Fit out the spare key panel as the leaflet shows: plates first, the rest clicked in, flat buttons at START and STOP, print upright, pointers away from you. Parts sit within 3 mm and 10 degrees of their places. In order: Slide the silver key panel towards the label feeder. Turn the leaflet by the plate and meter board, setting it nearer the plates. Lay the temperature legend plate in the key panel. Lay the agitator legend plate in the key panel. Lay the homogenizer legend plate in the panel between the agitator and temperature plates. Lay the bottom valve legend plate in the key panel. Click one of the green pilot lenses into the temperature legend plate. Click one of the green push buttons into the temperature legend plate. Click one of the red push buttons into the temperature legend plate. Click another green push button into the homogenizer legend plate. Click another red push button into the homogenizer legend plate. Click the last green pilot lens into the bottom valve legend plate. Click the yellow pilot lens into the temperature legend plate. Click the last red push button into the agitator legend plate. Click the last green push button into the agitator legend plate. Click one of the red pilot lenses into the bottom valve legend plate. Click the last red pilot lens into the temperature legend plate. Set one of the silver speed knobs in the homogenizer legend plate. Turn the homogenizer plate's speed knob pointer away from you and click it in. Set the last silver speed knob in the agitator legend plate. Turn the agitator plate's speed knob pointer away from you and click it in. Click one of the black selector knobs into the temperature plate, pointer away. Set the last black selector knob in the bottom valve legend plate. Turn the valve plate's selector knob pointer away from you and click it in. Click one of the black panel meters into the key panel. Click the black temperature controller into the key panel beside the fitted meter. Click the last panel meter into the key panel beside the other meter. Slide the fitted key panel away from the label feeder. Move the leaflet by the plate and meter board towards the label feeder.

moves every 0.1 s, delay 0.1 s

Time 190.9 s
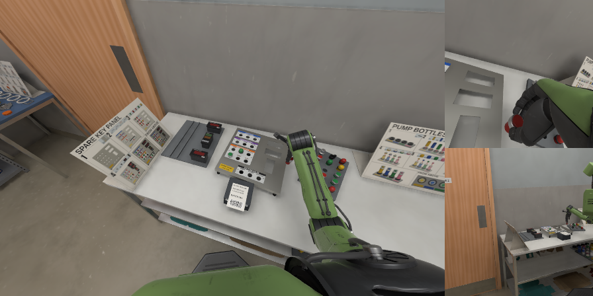C550 R579641355495600498572505570023t515529624i523566625m507566625r490543556e575623272

R462497513501481501500
R462497513502482501500
R462497513502482501500
R461498513502481500500
R461499513502481500500
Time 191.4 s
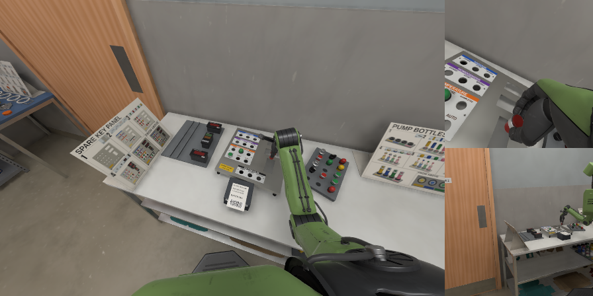C550 R561640361495600498547504588023t515529624i523566625m507566625r490543556e565625276

R461501513501481499500
R460502513501481499500
R459505511502481499500
R459509509502482499500
R460512508501482499500
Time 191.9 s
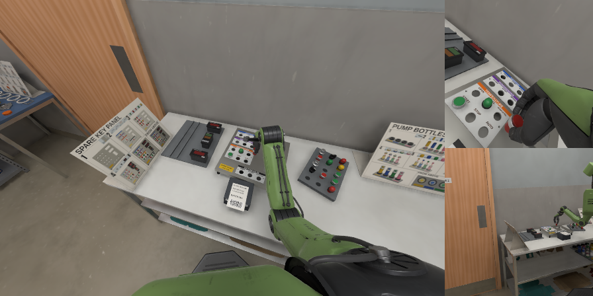C550 R541641368498600499514501599023t515529624i523566625m507566625r490543556e549626280

R464516505501484499500
R469520503500487499500
R478521500500491500500
R487519500500495500500
R494512499
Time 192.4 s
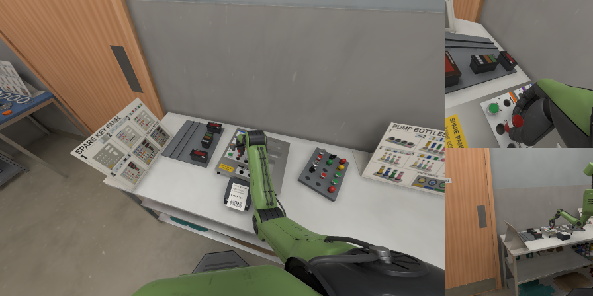C550 R524650370500600500488500599023t515529624i523566625m507566625r490543556e538627279

hold
hold
hold
R500501500
R501502501
R502504501
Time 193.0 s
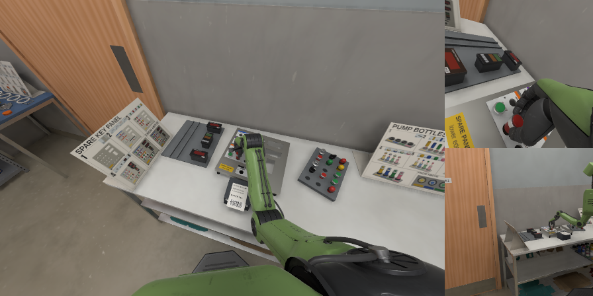C550 R522653370500600500486500599023t515529624i523566625m507566625r490543556e537627278

R501505501
R501506500
R500506499
R500506499
R500505500
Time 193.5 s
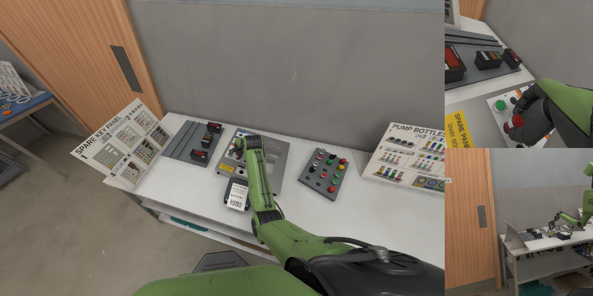C550 R523656371500600500486500599023t515529624i523566625m507566625r490543556e537627277

R500505500
R500506500
R500506500
R500506500
R500506499
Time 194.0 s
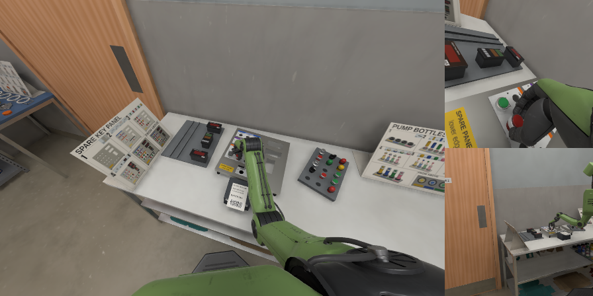C550 R523658371500600500486500599023t515529624i523566625m507566625r490543556e537628277

R500504499
hold
R500500500
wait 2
Rt501505499i500498499m500497499
Rt500501500i500499500m500499500
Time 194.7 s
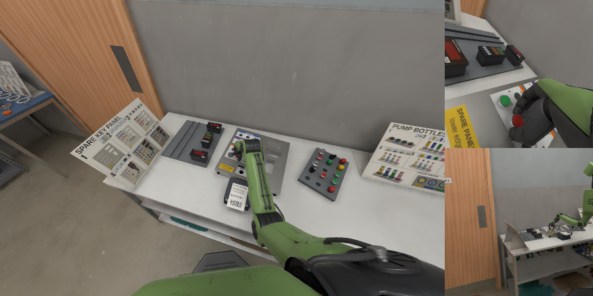C550 R523660370500600500486500599023t515529624i523566625m507566625r490543556e537628276

Rt500499500i500502500m500502500
R500498500t500497500i500503500m500503500
R500493500t500496500i500504500m500504500
R500489500t500505500i500496500m500495500r500497510
R500490501t500506500i500496500
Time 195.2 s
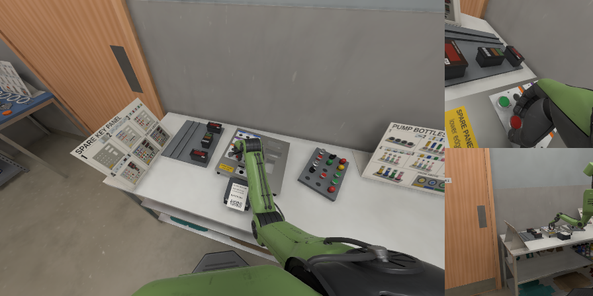C550 R523658370500600500486500599030t515525624i524570625m507570626r490543556e537628276

R500494502i500495500
Rt500505500i500496500m500494500
Rt499504500i500496500m500494500
Rt499504500i500495500m500494500
Rt500504500i500495500m500494499
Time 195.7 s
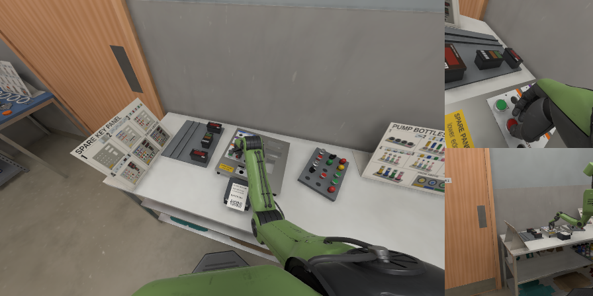C550 R523656371500600500487500599010t515535625i524561625m507558626r490540566e537627278

R500502500t500505500i500495500m500494500
R500504500t500505500i500495500m500494500
R500507500t500505500i500495500
R500509500t500505500i500495500
R500511499t500502499i500497500
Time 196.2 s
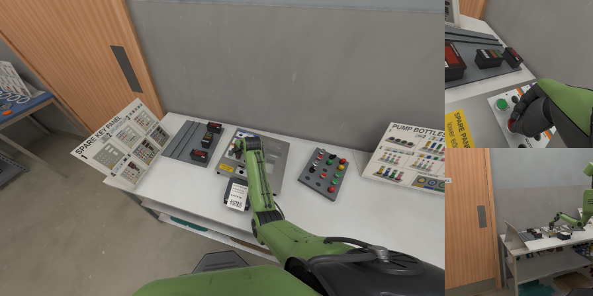C550 R523657371500600500487500599000t515539625i524554626m507551626r490540566e537627278

R501515500t501507497i499498499m499497498r500500499
R501518500t501509496m499496498r500500498
R501519499t501509497r500500497
R501519500m500498499r500500497
R501519501498500500500
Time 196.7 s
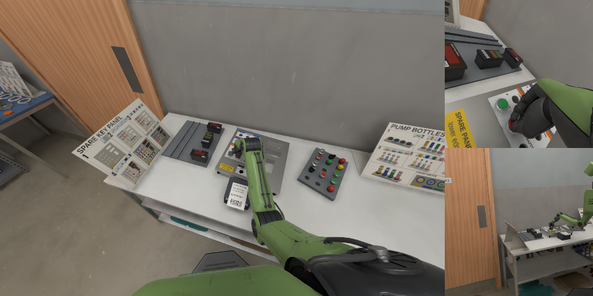C549 R523658373500600502487498599000t514540624i523554625m506549624r490540563e537628279

Rr500501498
hold
R501518500
R501509500
R501499500
R501489501
R503479500500501500500
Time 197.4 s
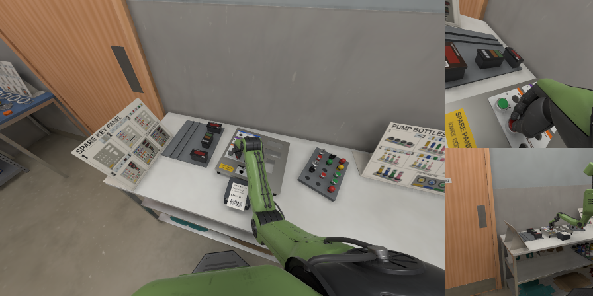C550 R523657371500600500487500599000t515541624i524554625m506550625r490541561e537627277

R512473499500505501500t500499500i500504500m500504500r500500501
R523474499500510501500t500487501i501513501m500515501r500500503
R533480499500514501500t500479501i502516501m500521501r500499505
R540487498499517502500t500481500i500516500m500518500
R542493496498519502500t500488500m500510500
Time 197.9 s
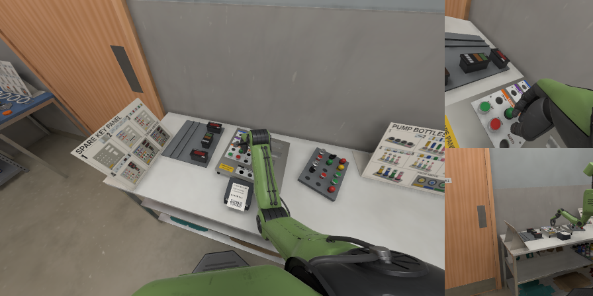C550 R533645370498600500503500600024t515528625i524566626m506567626r490540565e546626280

R542497494497519501500
R542500493497518501500
R542502493498518500500
R542503493498519500500
R541504492498519500500
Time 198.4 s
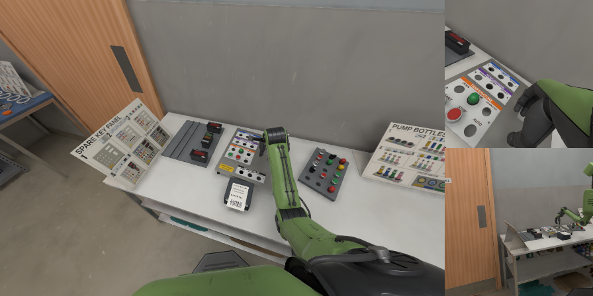C550 R553645368496600497533504594038t515520625i523573625m506573625r490540566e557625279

R541505491498519500500
R540506491498519500500
R540505491498518499500
R540505491498518499500
R540505491498519499500
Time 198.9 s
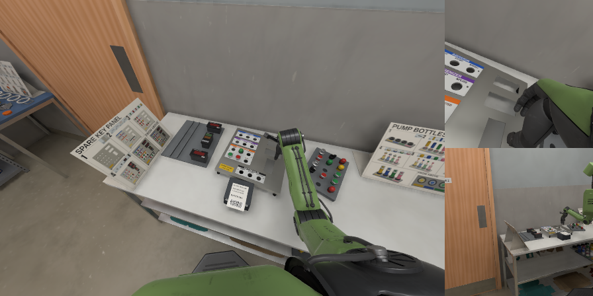C550 R574647363494600495563508577038t515520625i523573625m506573625r490540566e570623277

R539505491498519499500
R538504491499518499500
R538503491499519499500
R537503491499519499500
R537502491500519498500
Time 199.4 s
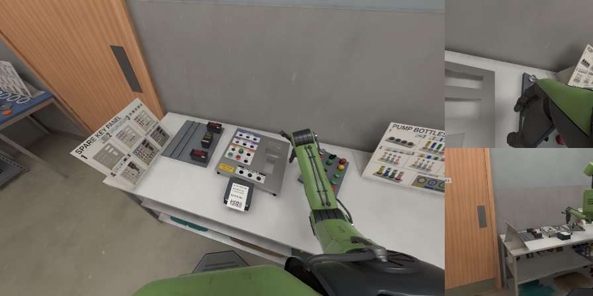C550 R596650358493600495587509548038t515520625i523573625m506573625r490540566e582617276

R536502490500518498500
R535502490500518498500
R534501489500519498500
R534501489500519498500
R533502488500519498500
